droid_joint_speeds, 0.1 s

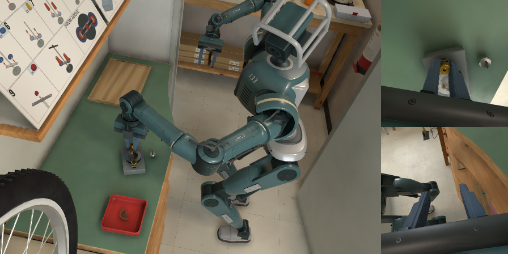R joints 27 108 -30 137 -26 47 -75, 291 -197 92, 9 81 -57, 99 -10 1, 50. L joints 94 48 -83 81 -89 100 -67, 530 303 50, 0 1 -100, -98 18 0, 16. Torso joints 277. Base. Camera 361 1105 1009, -2 -70 -72, -99 -8 11

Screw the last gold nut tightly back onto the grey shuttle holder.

[0.00, 0.00, 0.01, 0.01, 0.00, 0.00, 0.01, 0.55, -0.04, 0.03, 0.06, 0.03, -0.02, -0.01, -1.94, 1.00, -0.001, 0.000, 0.000, 0.00]
